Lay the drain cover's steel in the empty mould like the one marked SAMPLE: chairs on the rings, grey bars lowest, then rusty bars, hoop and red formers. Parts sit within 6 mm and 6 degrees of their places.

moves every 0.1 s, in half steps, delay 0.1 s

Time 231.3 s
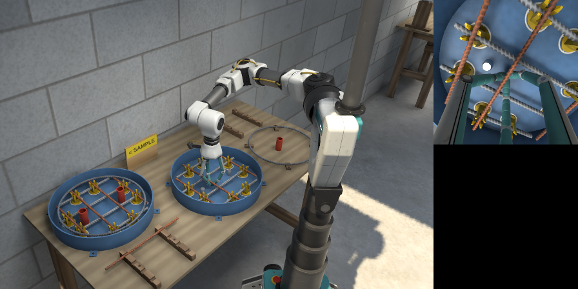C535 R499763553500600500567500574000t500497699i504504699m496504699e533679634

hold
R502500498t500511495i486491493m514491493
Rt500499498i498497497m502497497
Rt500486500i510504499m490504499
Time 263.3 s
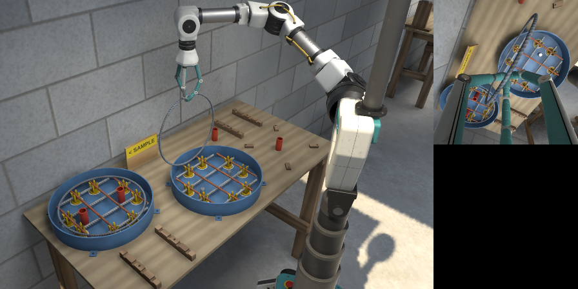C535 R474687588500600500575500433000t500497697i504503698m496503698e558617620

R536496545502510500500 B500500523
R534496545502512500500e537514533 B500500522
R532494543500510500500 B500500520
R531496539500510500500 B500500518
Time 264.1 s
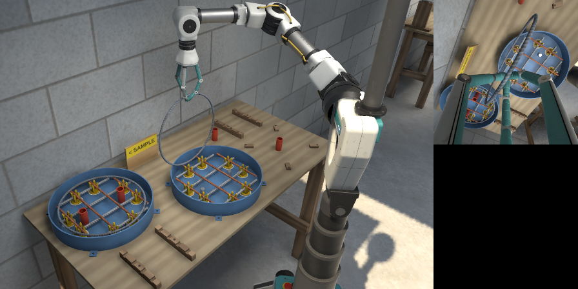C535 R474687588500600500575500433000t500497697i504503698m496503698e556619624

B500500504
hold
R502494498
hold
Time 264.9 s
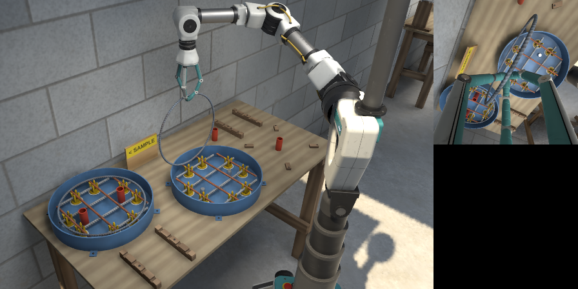C535 R475687588500600500574500433000t500497697i504503698m496503698e556619625

R541500463
R552504450
R568510438
R576516428
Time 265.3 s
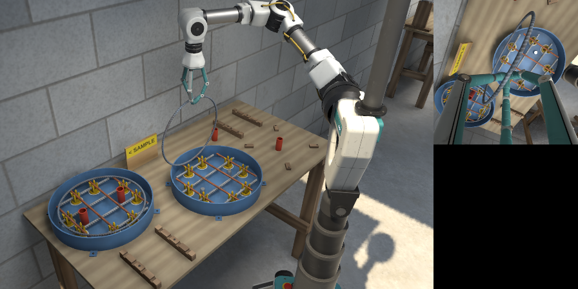C535 R483688581499600500574501433000t500497697i504503698m496503698e560616626

R583522423500500498500
R585526423498500498500e515508511
R583534425496500496500e509516513
R570532438495500494500
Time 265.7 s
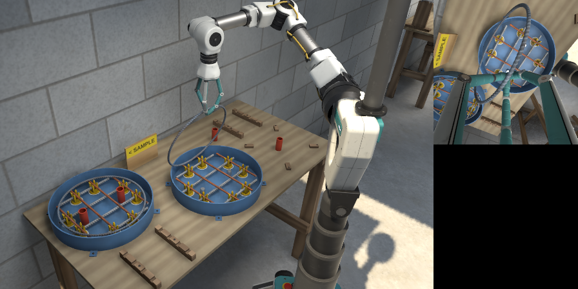C535 R496692569500600500574500433000t500497697i504503698m496503698e563615627

R541520461
hold
hold
hold
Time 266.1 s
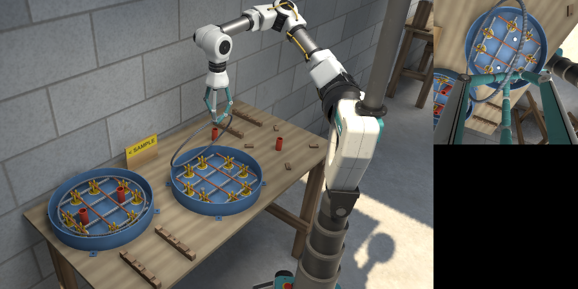C535 R503695563502600498574497433000t500497697i504503698m496503698e563616627

R513504489
R524512480496500498500
R537522467495500494500
R546532458493500491500
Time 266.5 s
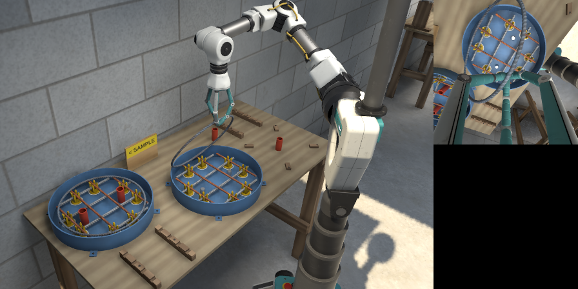C535 R506698560504600496574495433000t500497697i504503698m496503698e563617628

R555546449491500489500
R563558441489500489500e494510501
R565570439487500487500e488514499
R563576441487500487500e484508495
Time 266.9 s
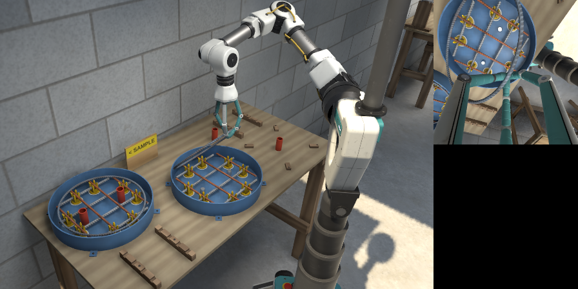C535 R515706552510599492574487434000t500497697i504503698m496503698e561618627

R559584447487500487500e479512492
R554588450487500487500e473516490
R548594456487500487500e467520487
R541598461487500487500e463532489
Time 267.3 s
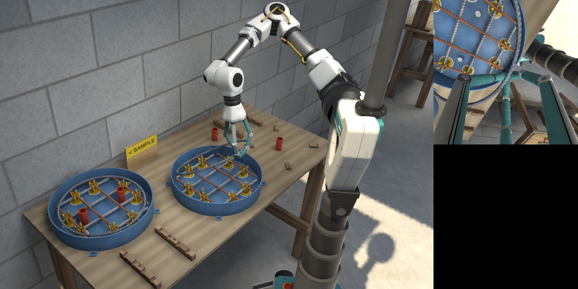C535 R526721542518597484572476435000t500497697i504503698m496503698e556619625

R537602467487500487500e461544491
R530602473487500487500e457544484
R524598478489502489500
R517590483493502491500
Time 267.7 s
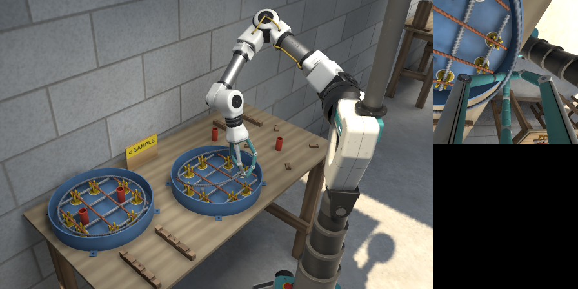C535 R532740536526594477570465438000t500497697i504503698m496503698e548625622

R513580489494500495500
R509568493496500498500e475534490
R504558496496500498500e474516480
R502548496e474500476
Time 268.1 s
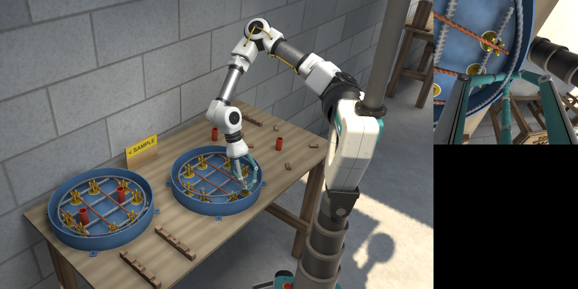C535 R534754535530592473568460439000t500497697i504503698m496503698e542632618

R502536496e478496476
R502524498e485496483
R502512498e493498491
hold
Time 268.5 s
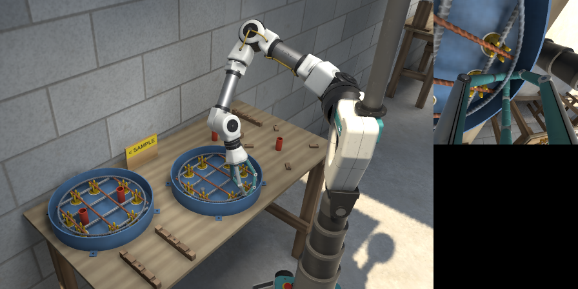C535 R535761534531591473568459439000t500497697i504503698m496503698e537632613

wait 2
Rt500516493i478486488m523486488
Rt500503499i494495497m506496497
Rt500493502i505502501m495502501
Rt500488502i509505501m490505501
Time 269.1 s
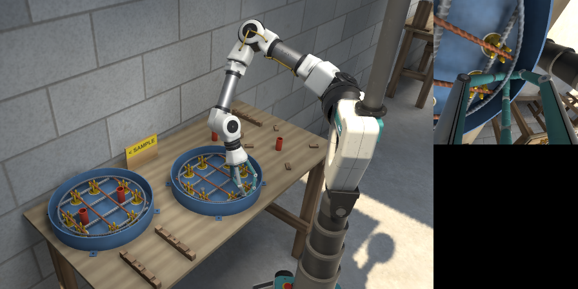C535 R535761534530591473568459439000t500495698i505503698m495503699e536632612

Rt500489501i509505501
hold
hold
Rt500499500
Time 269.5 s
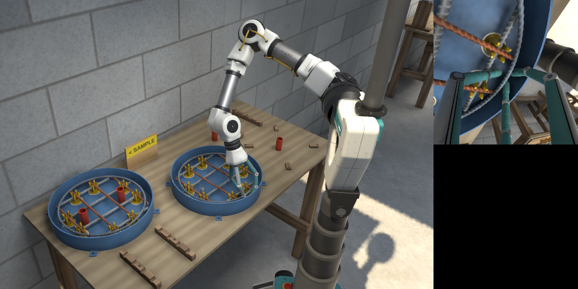C535 R535761534530591473568459439020t500483699i514508699m486508700e536631613

Rm499500500
R502492498
R500484500
R496470504
R491460507502500502500
R494456503507500509500
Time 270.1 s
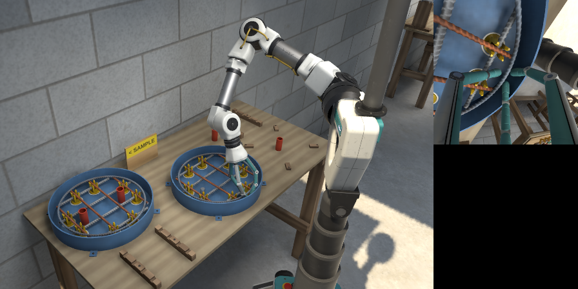C535 R534758535530591473568459439020t500483699i514508699m485508700e537630613

R502456498515500517500e510442481
R509450493524500524500e505424464
R509442491528500528500e506422456
R509426491531500531500e513430467
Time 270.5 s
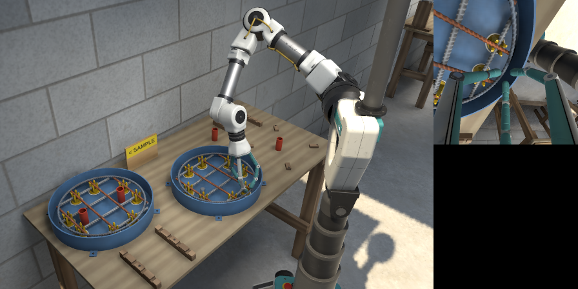C535 R533750536520596482572473436020t500483699i514508699m485508700e539620610

R509416491529500531500e521448486
R506410495524500526500e529472511
R504416496517500517500e532490527
R502442498509500509500e524500528
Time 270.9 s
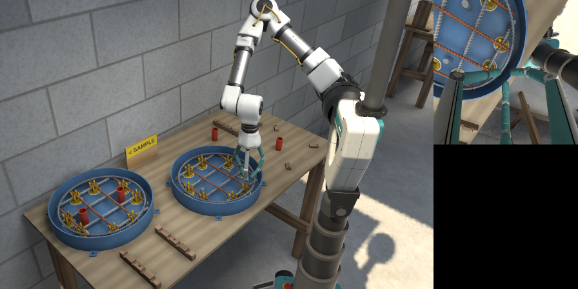C535 R533736535502600497574497433020t500483699i514508699m485508700e542609606

R502472498
hold
hold
hold
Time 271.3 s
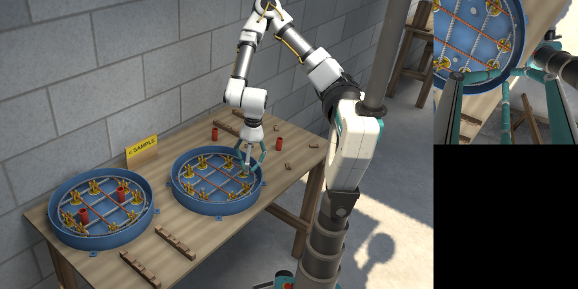C535 R533731536500600500574500433020t500483699i514508699m485508700e544609608

R502498498
hold
hold
R500498498
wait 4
R502498498
R500498504502500502500
R497496514504500502500
